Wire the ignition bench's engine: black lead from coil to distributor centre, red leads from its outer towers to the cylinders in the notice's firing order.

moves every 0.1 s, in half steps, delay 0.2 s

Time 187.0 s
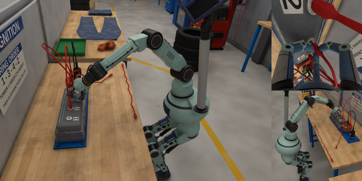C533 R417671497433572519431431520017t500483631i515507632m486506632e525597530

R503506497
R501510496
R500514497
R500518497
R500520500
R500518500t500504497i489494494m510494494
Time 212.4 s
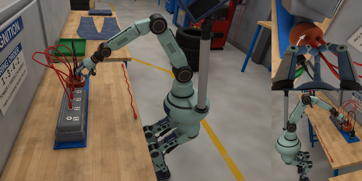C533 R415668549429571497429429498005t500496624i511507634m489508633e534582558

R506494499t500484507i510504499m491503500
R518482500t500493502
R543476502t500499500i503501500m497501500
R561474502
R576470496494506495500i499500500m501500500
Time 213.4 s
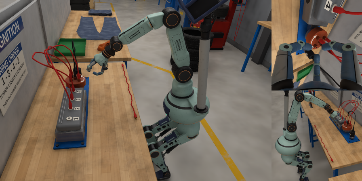C533 R439660547436577496423437511030t500477633i520512632m480512632e554572559

R600506464465532463500
R600506461465532463500
R597510461467532462500
R599514460465532458500
R596518457465532455500
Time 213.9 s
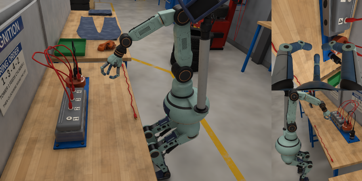C533 R467662537460590486419472551030t500477633i520512632m481512632e568568560

R593522455466534453500
R585528451466536451500
R578536448466536451500
R567546444469538450500
R557554444470540452500
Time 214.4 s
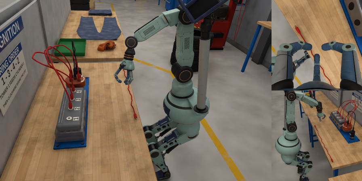C533 R493668525489593464439522576030t500477633i520512632m481512632e573567561

R546562448475536458500
R536568454481530466500
R522572464488518477500
R513572475493508489500
R507564482
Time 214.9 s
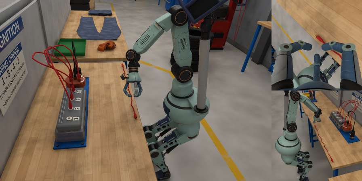C533 R508681511507582444478556580030t500477633i520512632m481512632e561570559

R503552487502502501500
R501530493
hold
hold
hold
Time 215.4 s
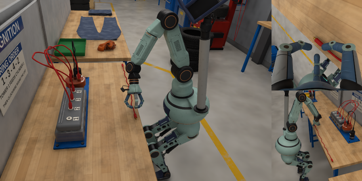C533 R510698505510580440488560579030t500477633i520512632m481512632e548575555

R501514490
R501528480
R502536478
R503536481500498500500
R503530487
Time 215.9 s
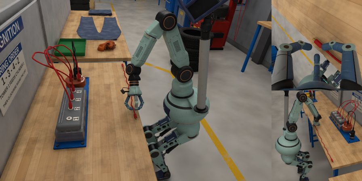C533 R511701503509580440487560579030t500477633i520512632m481512632e545576554

R501524493
hold
hold
R500500500
hold
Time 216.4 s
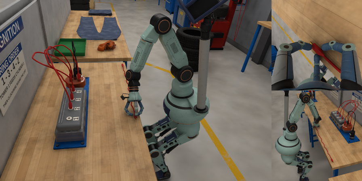C533 R511708500510580440487560579030t500477633i520512632m481512632e539580550

R500502500t500505500i496498501m504497501
R501508498
R501514498i496498500m504497500
R503514500t500499500i496498500m505497500
Rt500499500i495498500m501500499
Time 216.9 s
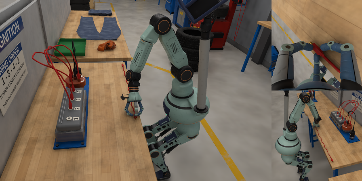C533 R511708499510580440487561578023t500481633i517509633m483509633e538581550

Rt500499500i498501500
R501510496t500502499i497501499m504500498
Rt500504499i496501498m506499498
Rm506499498
hold
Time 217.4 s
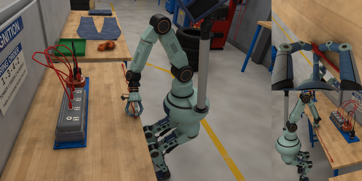C533 R511709500509580440487560579021t500478632i515506632m484507632e538581550

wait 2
R500508497
R500496497
R500482497
R501470498i495499497m505498497
R500462500m506498496
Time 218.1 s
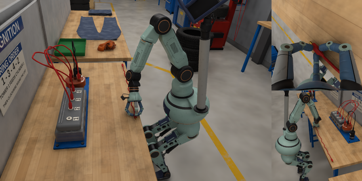C533 R511708499510580440487560579019t500481631i515507632m485507632e538580550

R500460500t500501499i494498496m507498496
R500462500t500502499i493498496m508498496
R500476500
hold
hold
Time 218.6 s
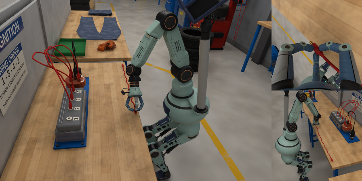C533 R511698499510580440487560579017t500483630i515506632m486506632e547576553

hold
R491482492500486503500t500502499i490496494m510497494
R479460485499470507500t500503499i489496493m511496493
R465436476501452514500
R456418471506440521500t500501500i490497494m510498494
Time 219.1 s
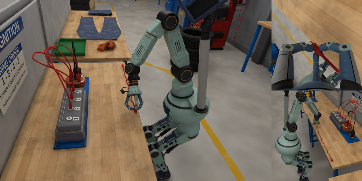C533 R510695498513580441480560577016t500483630i515506632m486506632e548575553

R450410466516438524500t500500501
R447408464525442529500m511498494
R442416457530450536500t500501500i488497492m512498493
R435424450535456539500
R426442446535464542500
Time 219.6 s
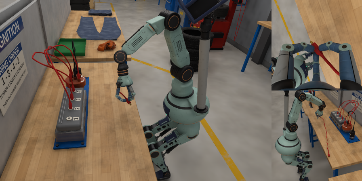C533 R497672491520591464431539561016t500484630i515506632m486506632e550575551

R417458441534472547500
R414474438533478548500
R410486436530480548500t500500501
R410498436524482546500
R412506437521482544500m513499493
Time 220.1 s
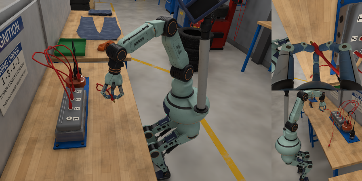C533 R474659476486599498410488542015t500484630i515506632m486506632e544580538

R409510437520482545500i487497492
R408514439517482545500m513499492
R410514443515482544500
R413516451514482540500i487497491
R419522466510486529500
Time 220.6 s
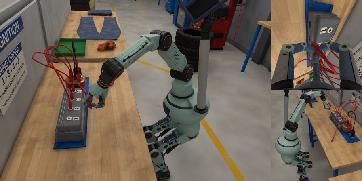C533 R448660459447584511418446522016t500484630i515506632m486506632e536594520

R426526485504492517500
R438526500501496508500
R451524506
R472516505502498501500t500499501
R489508501m514500492
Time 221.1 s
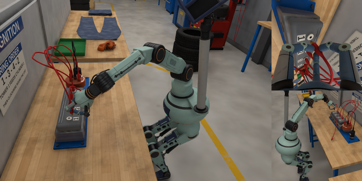C533 R428664453432573511428431512016t500484630i515506632m486506632e528608510

hold
Rt500500501
hold
hold
hold
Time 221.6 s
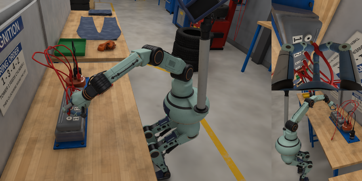C533 R425666454432572510429431511016t500483631i515506632m486506632e526612510

hold
R501512498
R503522497
R503518497
R503508500
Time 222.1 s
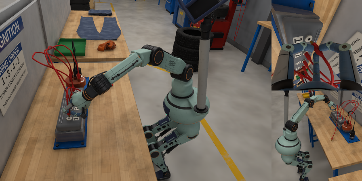C533 R425667453432572510429431511016t500483631i515506632m486506632e526612510

R502502501t500500501
hold
hold
R493508505
R489512509i487497491
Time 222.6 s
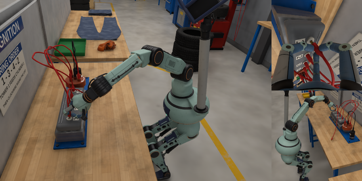C533 R425669453432572510429431511017t500483632i515507632m486506632e526612509

R492510506
R497504503
hold
Rt500498501i490499494m509500495
hold
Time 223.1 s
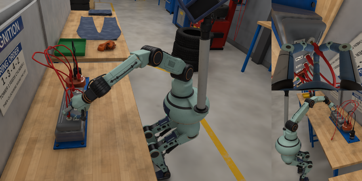C533 R424671455432572510429431511017t500483632i515507632m486507632e525613510

R501502498i489498493m510500495
R501506498t500503497i492497496m508497495
R500510497t500505496i491496495m509496494
R500512497t500505496i490495494m510496493
R500510497500500500500
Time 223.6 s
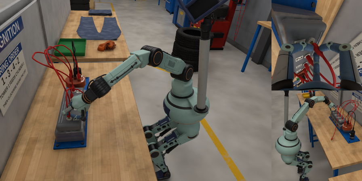C533 R424671454432572510429431511017t500483631i515507631m486506632e525613510

hold
R498500499t500501500m511496494
hold
hold
Ri489496493
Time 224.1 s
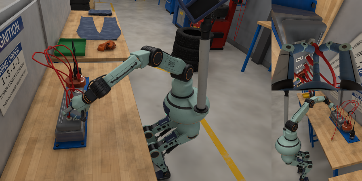C533 R424671454432572510429431511015t500485629i515507631m486506631e525613510

Rm511496493
Ri489497493
hold
R499506502
R499514502
R497522500
R498520499t500500501m511497493
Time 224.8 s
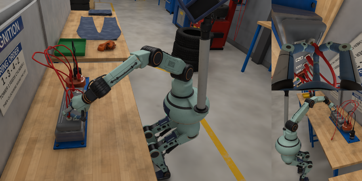C533 R424671454431572510429431511015t500485629i515507631m486506632e525613510

Rm512497493
Rt500499502
hold
Rt500500501i493497496m508498495
R498506499t500501500i498499499m502499499
R498502499t500499500i501501500m499501500
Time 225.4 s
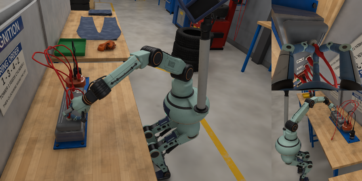C533 R424673454431572510429431511015t500486629i514508631m485506632e525613510

R497492497t500496500i503502500m497502500
R498484499i503502500m497502500
R500476500
R501476498m499501500
Rt500498501i501501500m498502500
Rt500497502i502501501m499503500
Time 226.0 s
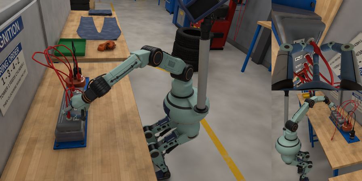C533 R424670454432572510429431511023t500482629i517510631m482508632e525613510

R500500500t500497503m499503501
Rt500497502
R499498502t500504502i497498501m504499501
R497498503
R497496503i496498501m505498500
Rt500504500i496497500m505497500
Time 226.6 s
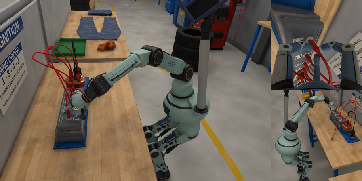C533 R424669454432572510429431511027t500479632i519511632m481511633e525612510

Rt500499500i495497500m505497500
Ri495497500m505497500
Ri495497500m501500500
Ri495497500
Rt500501500i499499499m502499499
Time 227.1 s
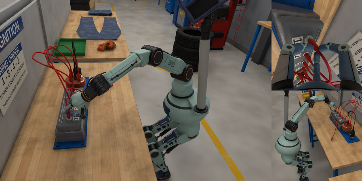C533 R424668455432572510429431511014t500482633i512507633m488507633e525612510

Rt500505498i495497496m507496496
Rt500508496i491495493m511494493
Rt500508496i489494492m512493492
Rt500504498i493496495m508496495
hold
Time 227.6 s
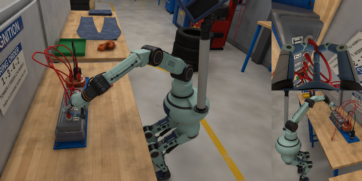C533 R424668455432572510429431511011t500484632i510505633m489506633e525612510

Rt500503499i491496494m509495494
Ri491495493
Rt500504499i490495493m510495493
R500506497t500505498i489495492m511494492
R501510496i488494492m512494492
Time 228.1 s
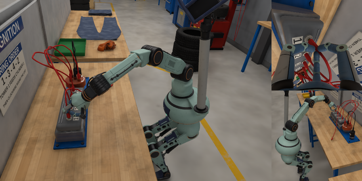C533 R424668454432572510429431511009t500486630i510505633m489506633e525612510

R501516496t500505498i488493491m512493491
R501522498t500504499i487493490m513493491
R501528498t500503499i486493489m514492490
R501532498t500503499i485492489m515492489
R500538497501500498500i484492488m516491488
